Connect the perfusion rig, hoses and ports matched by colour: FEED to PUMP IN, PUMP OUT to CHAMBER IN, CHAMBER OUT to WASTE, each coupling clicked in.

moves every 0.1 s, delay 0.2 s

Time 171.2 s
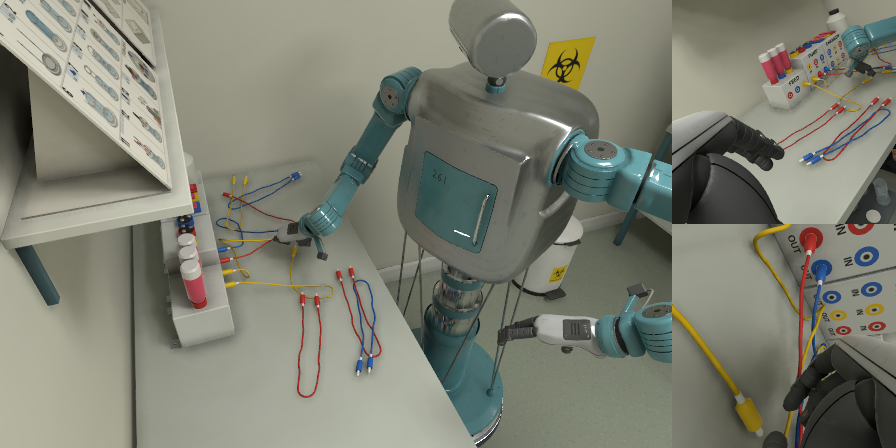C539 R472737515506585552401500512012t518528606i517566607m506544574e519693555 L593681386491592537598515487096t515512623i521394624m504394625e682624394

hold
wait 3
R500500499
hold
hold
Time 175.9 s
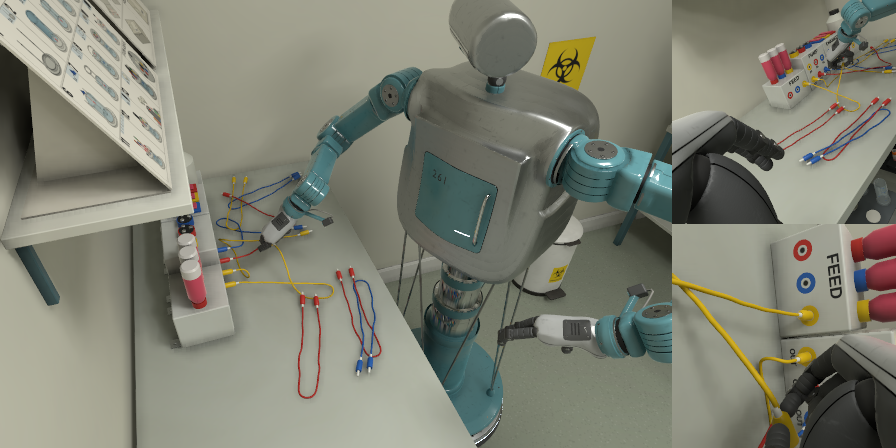C539 R454721498466586538440511420002t518534606i518558608m507545563e498671571 L593681386491592537598515487096t515512623i521394624m504394625e682624394

R476486481503461496500
R475491482503461497500
R475498485503464498500
R477507489503471499500
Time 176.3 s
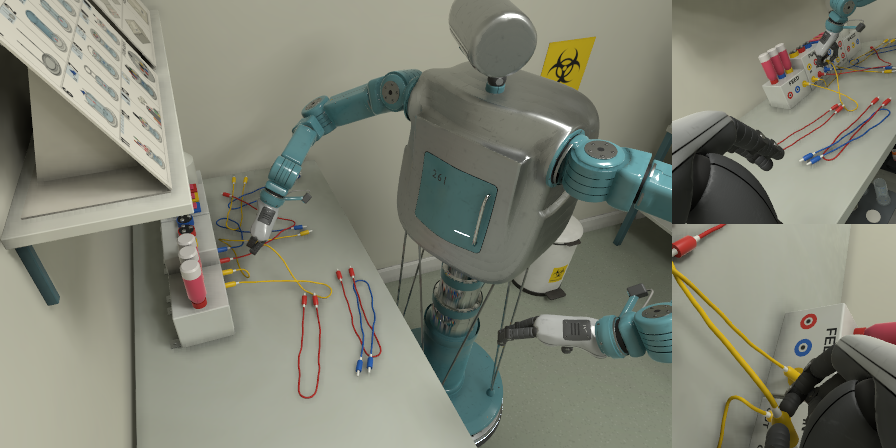C539 R444715489455587519494518402002t518534606i519558608m507545563e488659570 L593681386491592537598515487096t515512623i521394624m504394625e682624394

R482512491502480499500
R487511494501489500500
R493507497500495500500
R498503499t502518490i503483489
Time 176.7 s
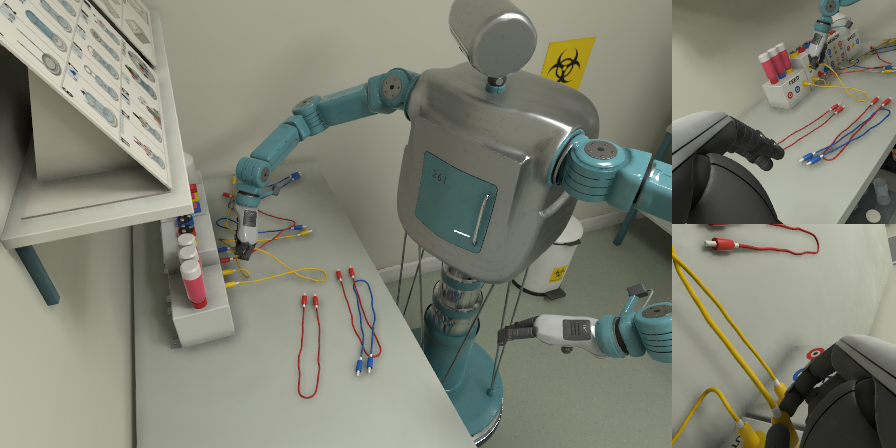C539 R435718484452588504530521407002t518534606i519558608m507545563e484660563 L593681386491592537598515487096t515512623i521394624m504394625e682624394

R500501500t501514493i502486492m500500499
Rt501509495i502490494
Ri501491494
Rt501509496
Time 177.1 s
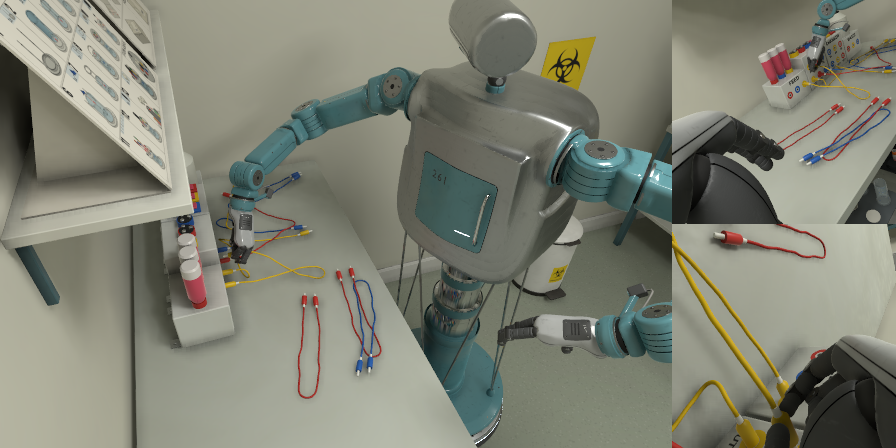C539 R434719484452588503532521408002t518535606i520558608m507545562e484661563 L593681386491592537598515487096t515512623i521394624m504394625e682624394

R499499499500501501500m500500501
R496498498499503502500
R494498498499504503500
R496499499
